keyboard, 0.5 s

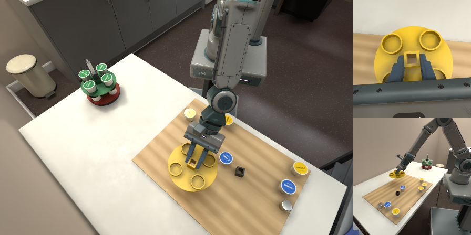R 37 592 214, -33 78 -53, -86 -1 52, 27. Base. Camera 743, -2 84 54, 100 3 0

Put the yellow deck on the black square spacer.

> a82 r30 w81 i1 e7 x10
